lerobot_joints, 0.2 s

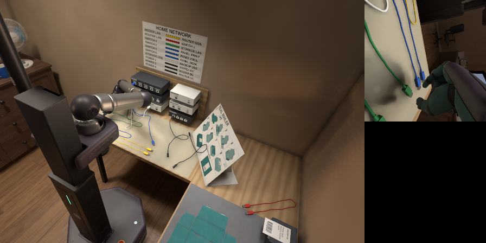R joints 12 109 81 67 124 -91 19, 415 282 56, -21 55 -81, -93 -36 0, 13, tips 15 28 124, 15 67 125, 7 44 74, -10 40 66, -22 39 60. Torso joints 782. Base. Camera -411 -650 997, 71 29 -64, 45 -89 9
{"j1.pos": 11.9, "j2.pos": 108.7, "j3.pos": 80.7, "j4.pos": 67.4, "j5.pos": 123.5, "j6.pos": -90.7, "j7.pos": 19.0, "grip.pos": 13, "thumb_x.pos": 14.9, "thumb_y.pos": 27.6, "thumb_z.pos": 124.0, "index_x.pos": 15.0, "index_y.pos": 66.9, "index_z.pos": 125.3, "middle_x.pos": 6.6, "middle_y.pos": 43.7, "middle_z.pos": 73.6, "ring_x.pos": -10.1, "ring_y.pos": 39.9, "ring_z.pos": 65.9, "little_x.pos": -21.6, "little_y.pos": 39.2, "little_z.pos": 59.5, "t1.pos": 782.2, "forward.pos": 0.0, "left.pos": 0.0, "turn_left.pos": 0.0}

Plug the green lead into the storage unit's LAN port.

{"j1.pos": 11.4, "j2.pos": 109.7, "j3.pos": 80.2, "j4.pos": 66.1, "j5.pos": 122.9, "j6.pos": -90.2, "j7.pos": 17.9, "grip.pos": 13, "thumb_x.pos": 15.3, "thumb_y.pos": 27.2, "thumb_z.pos": 123.7, "index_x.pos": 14.7, "index_y.pos": 66.9, "index_z.pos": 125.1, "middle_x.pos": 6.6, "middle_y.pos": 43.8, "middle_z.pos": 73.3, "ring_x.pos": -10.1, "ring_y.pos": 39.9, "ring_z.pos": 65.9, "little_x.pos": -21.6, "little_y.pos": 39.1, "little_z.pos": 59.6, "t1.pos": 782.1, "forward.pos": 0.0, "left.pos": 0.0, "turn_left.pos": 0.0}
